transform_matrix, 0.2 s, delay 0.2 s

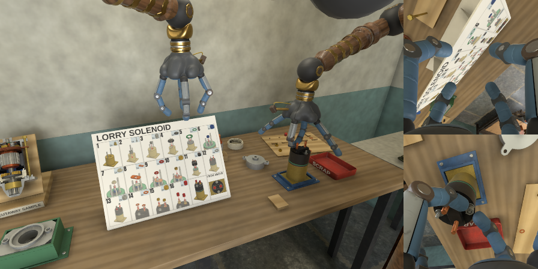R 437 -27 138, -6 8 -99, 51 -85 -10, 17, tips 0 -18 163, 146 0 158, 0 19 163, -146 0 157. L 505 384 319, 0 0 -100, -17 -99 0, 83, tips 0 51 179, 52 0 179, 0 -51 178, -52 0 179. Base. Camera -191 553 569, 86 -28 -43, -32 -95 -3
right matrix: 0.858 0.510 -0.056 0.437 0.513 -0.854 0.084 -0.027 -0.005 -0.100 -0.995 0.138; gripper: 0.017; thumb: 0.000 -0.018 0.163; index: 0.146 0.000 0.158; middle: 0.000 0.019 0.163; ring: -0.146 0.000 0.157
left matrix: 0.986 -0.167 0.000 0.505 -0.167 -0.986 0.001 0.384 0.000 -0.001 -1.000 0.319; gripper: 0.083; thumb: 0.000 0.051 0.179; index: 0.052 0.000 0.179; middle: 0.000 -0.051 0.178; ring: -0.052 0.000 0.179
base: 0.000 0.000 0.000

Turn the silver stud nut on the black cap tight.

right matrix: 0.875 0.482 -0.049 0.437 0.484 -0.870 0.091 -0.027 0.001 -0.104 -0.995 0.139; gripper: 0.007; thumb: 0.000 -0.013 0.163; middle: 0.000 0.014 0.163
left matrix: 0.986 -0.167 0.000 0.505 -0.167 -0.986 0.001 0.384 -0.001 -0.001 -1.000 0.319; index: 0.051 0.000 0.179
